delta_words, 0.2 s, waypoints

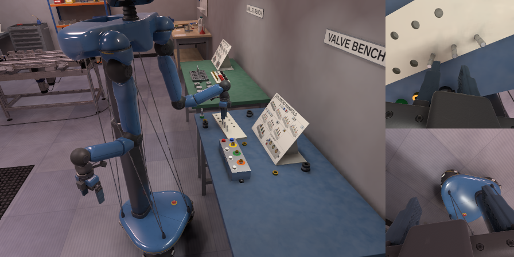R -481 845 830, 0 100 0, -88 0 48, 94. L 190 853 1566, 0 100 -1, -37 -1 -93, 30. Base. Camera 959, -2 52 86, 100 3 0

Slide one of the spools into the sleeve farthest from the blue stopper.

R right 0 L left 1 down 5 away 30 tipaway 0 B500500500
